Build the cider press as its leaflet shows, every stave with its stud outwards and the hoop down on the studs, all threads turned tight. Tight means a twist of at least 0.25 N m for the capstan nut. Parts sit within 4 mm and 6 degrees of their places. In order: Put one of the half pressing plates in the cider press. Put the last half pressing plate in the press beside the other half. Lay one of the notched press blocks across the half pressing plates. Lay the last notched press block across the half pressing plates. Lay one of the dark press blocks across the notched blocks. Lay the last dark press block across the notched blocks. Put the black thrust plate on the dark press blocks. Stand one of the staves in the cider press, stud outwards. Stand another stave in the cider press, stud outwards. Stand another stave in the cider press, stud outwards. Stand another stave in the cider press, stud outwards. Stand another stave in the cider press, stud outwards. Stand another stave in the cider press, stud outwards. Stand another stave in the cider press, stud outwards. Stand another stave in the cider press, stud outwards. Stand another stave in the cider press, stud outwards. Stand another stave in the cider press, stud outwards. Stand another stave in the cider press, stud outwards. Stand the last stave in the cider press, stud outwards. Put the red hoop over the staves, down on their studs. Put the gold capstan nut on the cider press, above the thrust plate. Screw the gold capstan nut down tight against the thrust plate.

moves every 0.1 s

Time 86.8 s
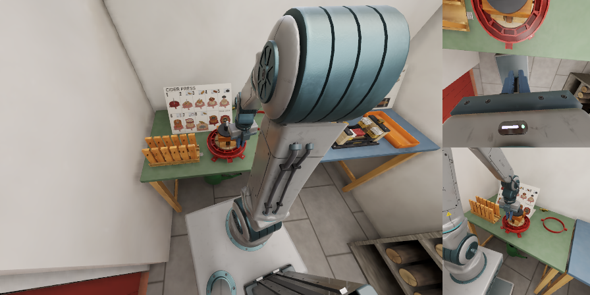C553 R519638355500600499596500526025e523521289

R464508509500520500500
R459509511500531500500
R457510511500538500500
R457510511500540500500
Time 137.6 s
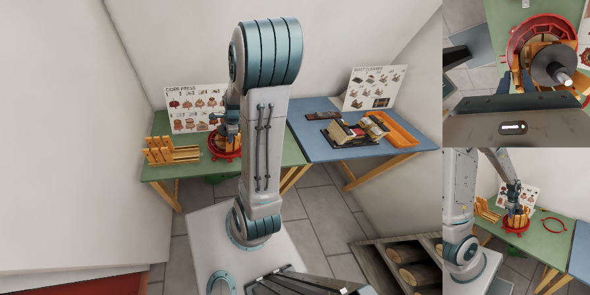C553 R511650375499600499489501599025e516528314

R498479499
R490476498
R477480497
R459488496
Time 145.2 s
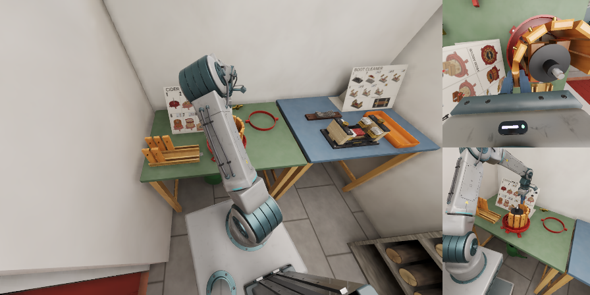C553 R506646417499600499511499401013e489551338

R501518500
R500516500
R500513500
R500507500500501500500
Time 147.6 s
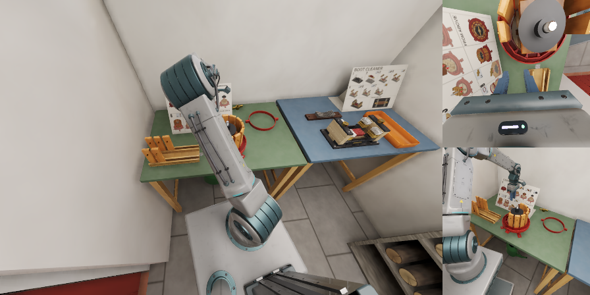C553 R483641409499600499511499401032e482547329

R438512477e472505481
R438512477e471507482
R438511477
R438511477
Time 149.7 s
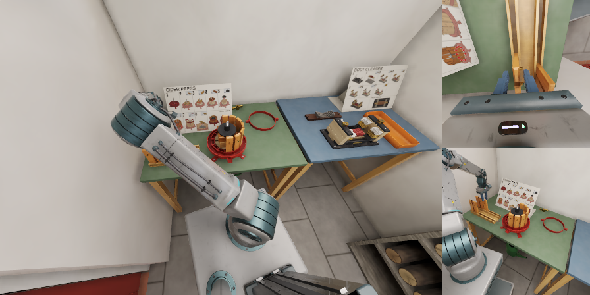C553 R424659387501600499511499401032e455562314

R501512500e495507500
R500510500
R500507500
R500503500
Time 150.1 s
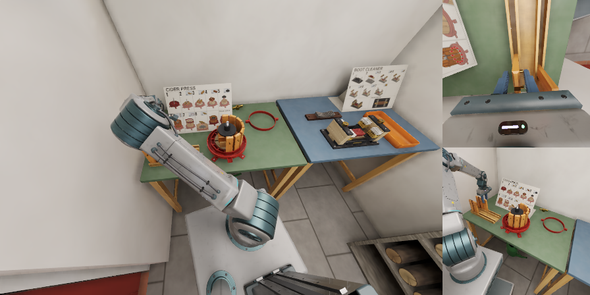C553 R424663387501600499511499401032e453564314

hold
hold
R500500500500500500468
hold
hold
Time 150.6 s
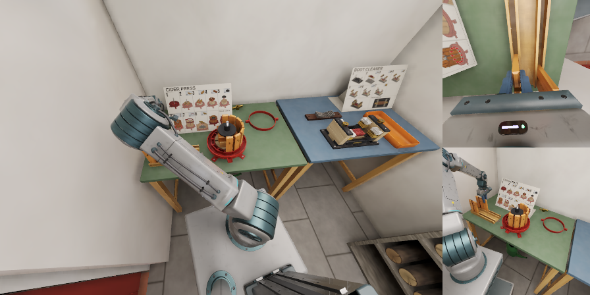C553 R424663387501600499511499401013e453564314

hold
hold
hold
R500487500
R503475500
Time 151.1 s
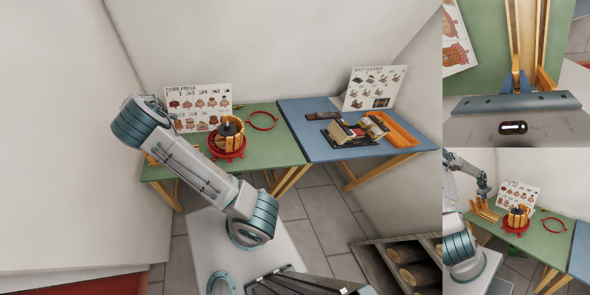C553 R424660387501600499511499401013e454563314

R514467498500501500500
R529471496500502500500
R547476495500508500500
R561481493500514500500
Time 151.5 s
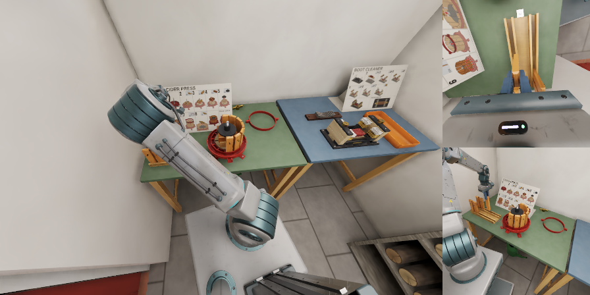C553 R437649385500600500504500400013e460553310

R568485492500517500500
R568486492500518500500
R568487492499519499500
R569488491499519499500e524480492
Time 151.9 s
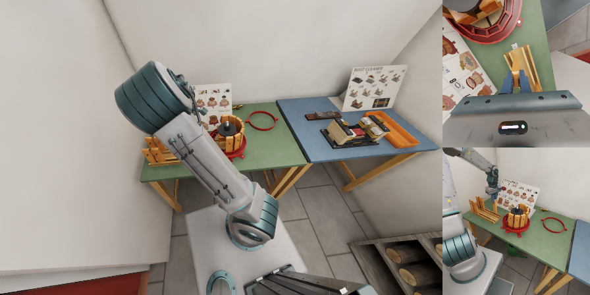C553 R461644382500600499482499402013e472541306

R569489491500518500500e525482493
R568490491500516500500
R564491491500511499500
R557495492499505499500
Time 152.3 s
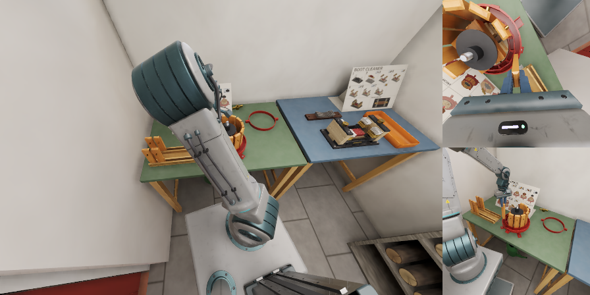C553 R491640377500600500460500408013e483534304

R539503494
R522509497
R508509500
hold
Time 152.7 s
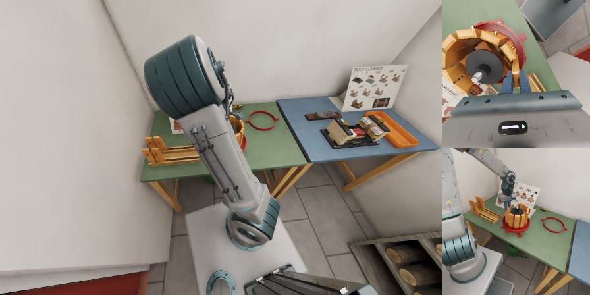C553 R500643376500600499460499408013e487533306

R500500500501500500500
hold
hold
R501507501
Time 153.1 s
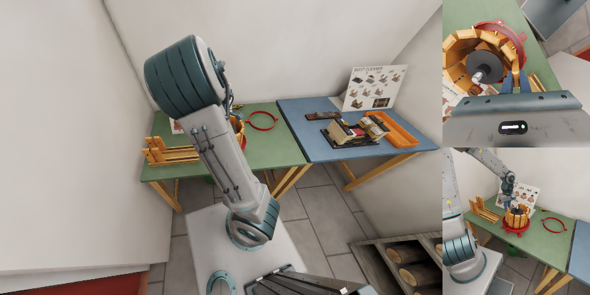C553 R500643376500600499460500408013e487532305

R501513501
R501518501
R501517500
R501516500
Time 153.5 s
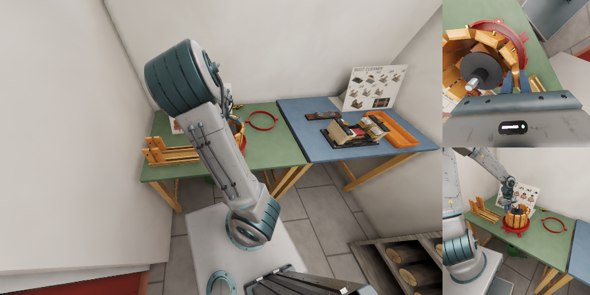C553 R500650376500600499460499408013e485535309

R500512500
R499507500
hold
hold
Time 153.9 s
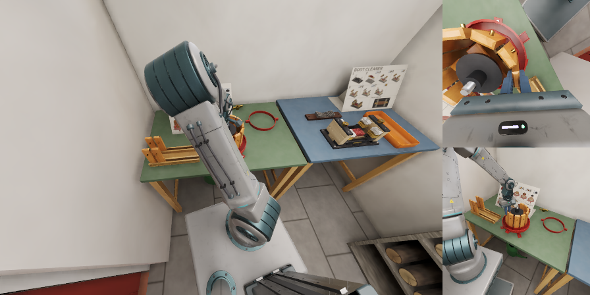C553 R500652376500600499460500408013e484536311

R501501500500500500512
hold
hold
hold
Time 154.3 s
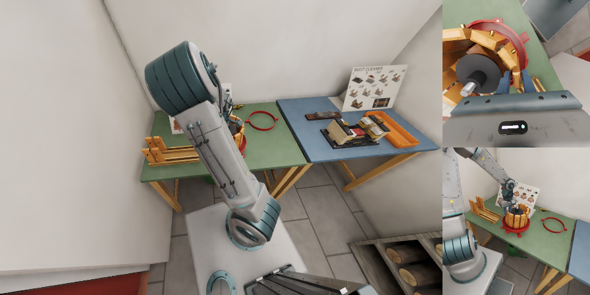C553 R500652376500600499460500408025e484536311

hold
hold
hold
hold
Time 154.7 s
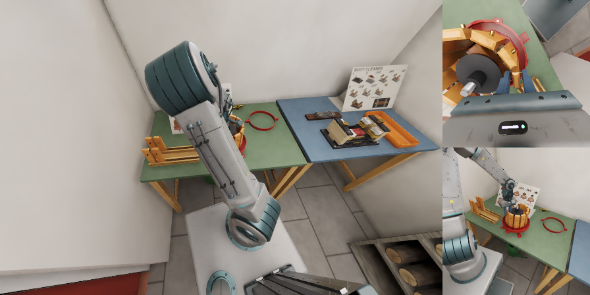C553 R500652376500600499460500408025e484536311

hold
hold
hold
R500488500
R498475500
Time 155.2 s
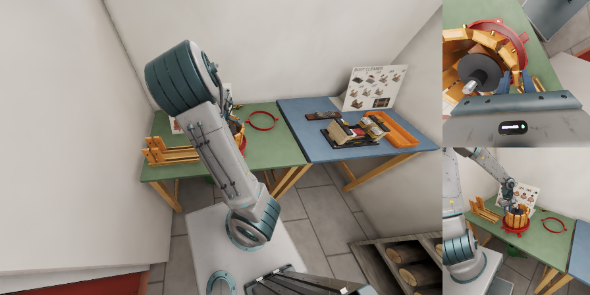C553 R500651376500600499460499408025e484536310

R490469499
R479473497
R461484495
R446494493499499500507
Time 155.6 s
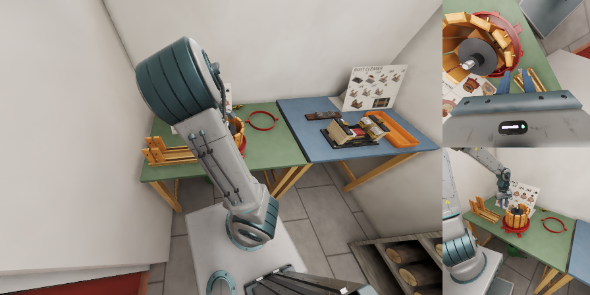C553 R489640375500600500460500408026e485532303

R437504491499496500500
R435509491500493500500e472512490
R436511491500488500500
R435512491500485500500
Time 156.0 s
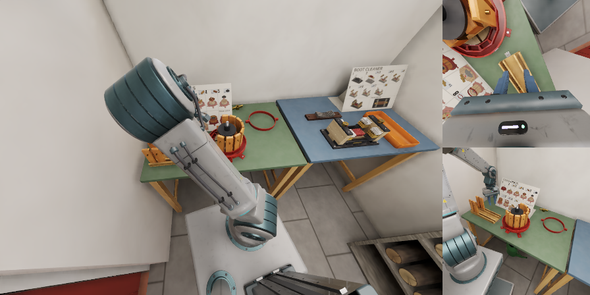C553 R463644372501600499472499404032e475537299

R436512492500483501500
R436512492500483501500
R436511491500483501500
R436511491500483500500
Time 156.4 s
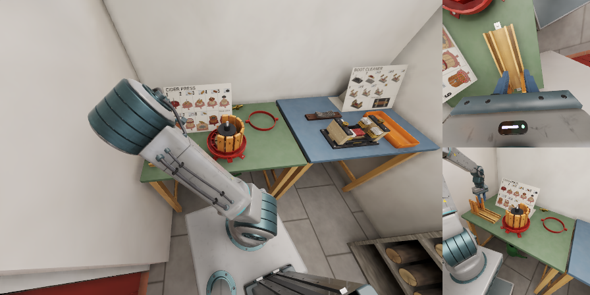C553 R437649368501600499495499400032e465544298

R438511492501485501500
R443510492500487501500
R457508494500492501500
R471505496
